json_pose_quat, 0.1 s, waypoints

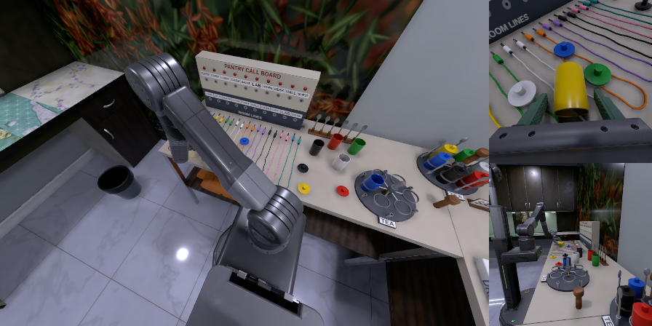R 371 351 25, 56 -54 -63, -70 -72 0, 78. Base. Camera -103 29 699, 53 21 -82, 37 -93 0
{"arm": {"position": [0.371, 0.351, 0.025], "rotation": [0.161, 0.836, -0.340, 0.400], "gripper": 0.078}, "base": [0.000, 0.000, 0.000]}

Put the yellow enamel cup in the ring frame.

{"arm": {"position": [0.371, 0.350, 0.024], "rotation": [0.164, 0.834, -0.343, 0.401]}}
